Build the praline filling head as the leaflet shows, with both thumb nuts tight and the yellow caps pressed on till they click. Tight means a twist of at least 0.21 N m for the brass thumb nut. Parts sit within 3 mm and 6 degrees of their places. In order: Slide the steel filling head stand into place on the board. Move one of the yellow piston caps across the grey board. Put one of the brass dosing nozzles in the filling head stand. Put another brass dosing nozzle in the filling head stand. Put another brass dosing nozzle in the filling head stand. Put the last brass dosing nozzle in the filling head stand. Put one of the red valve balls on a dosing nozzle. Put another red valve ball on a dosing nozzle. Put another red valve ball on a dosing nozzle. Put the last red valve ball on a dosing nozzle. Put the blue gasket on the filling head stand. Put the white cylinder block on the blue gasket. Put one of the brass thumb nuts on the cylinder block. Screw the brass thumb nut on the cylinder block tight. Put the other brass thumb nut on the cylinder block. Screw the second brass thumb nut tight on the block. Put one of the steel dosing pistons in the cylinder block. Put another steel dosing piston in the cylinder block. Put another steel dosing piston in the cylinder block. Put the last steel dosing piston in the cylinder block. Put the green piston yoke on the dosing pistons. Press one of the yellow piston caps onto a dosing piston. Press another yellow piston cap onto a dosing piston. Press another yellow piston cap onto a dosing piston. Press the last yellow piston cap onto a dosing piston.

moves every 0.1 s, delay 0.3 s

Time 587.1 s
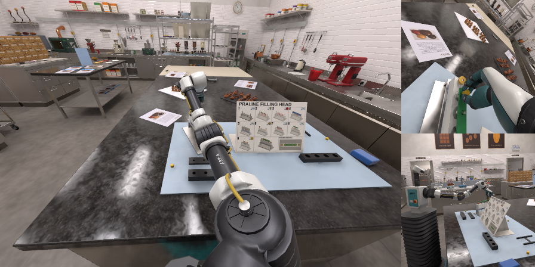C536 R496592443500600500495500600006t516536624i524556625m505559626r490543556l478542551e512576347 E442534

R500500497
R500502497
R500504497
R501503498
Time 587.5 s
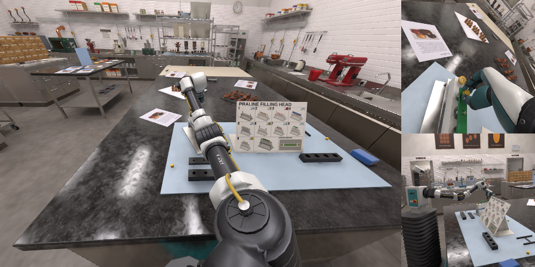C536 R496592443500600500495500600007t515536624i523556625m505559625r490543556l478542551e512576347 E442534

R501502498
R501502498
hold
Rt499520493m500489495
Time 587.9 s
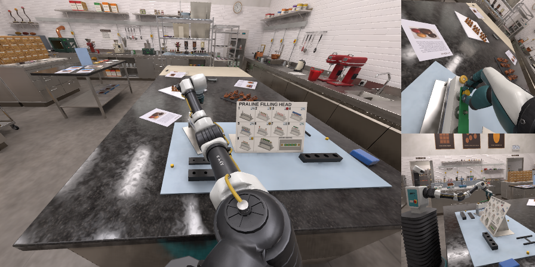C536 R496594443500600501495499600007t516536624i523556625m505558625r490543556l478542551e513577346 E442534

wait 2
R500500498
R500498498
R500496498
R501494498
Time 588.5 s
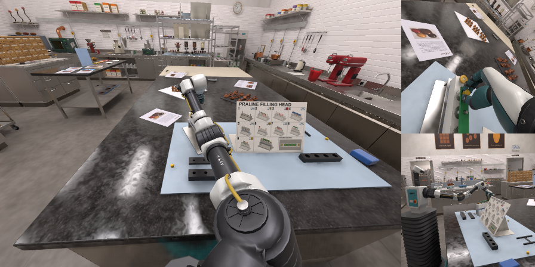C536 R496594444500600501495499600007t516536624i523556625m505559625r490543556l478542551e513577347 E442534

Rm500488494
hold
hold
hold
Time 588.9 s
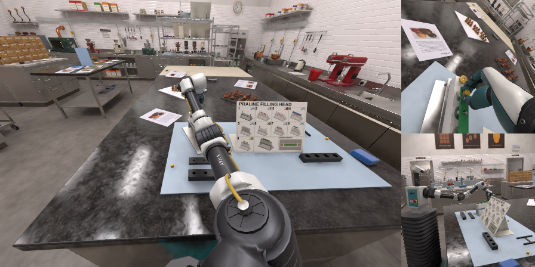C536 R496593443500600500495500600007t515536624i523556625m506559626r490543556l478542551e512576346 E442534

R500497497
R500498497
R500500497
R501501497
R501500498
hold
